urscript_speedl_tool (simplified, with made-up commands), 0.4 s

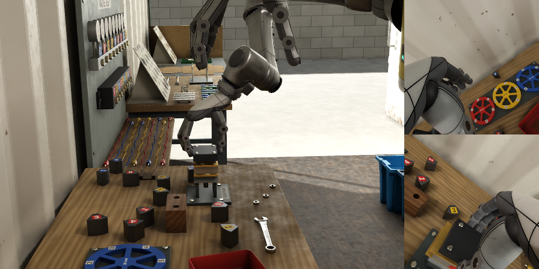R -1 374 1291, 1 100 0, -100 1 -2, 53, tips 13 15 134, 25 84 135, 7 85 135, -11 85 131. L 59 83 730, 0 100 0, 100 0 2, 104, tips 9 10 133, 25 -112 135, 6 -113 135, -11 -113 131. Base. Camera 1349, 0 25 97, 100 2 0

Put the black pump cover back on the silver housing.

right: speedl(in_tool([0.000, 0.000, 0.016, 0.00, 0.00, 0.00]), a=5)
right: rq_move(161)
right: set_thumb([0.000, 0.000, 0.000])
right: set_index([0.000, 0.000, 0.000])
right: set_middle([0.000, 0.000, 0.000])
right: set_ring([0.000, 0.000, 0.000])
left: speedl(in_tool([0.000, 0.000, 0.000, 0.00, 0.00, 0.00]), a=5)
left: rq_move(0)
left: set_thumb([0.000, 0.000, 0.000])
left: set_index([0.000, 0.000, 0.000])
left: set_middle([0.000, 0.000, 0.000])
left: set_ring([0.000, 0.000, 0.000])
set_base([0.000, 0.000, 0.000])
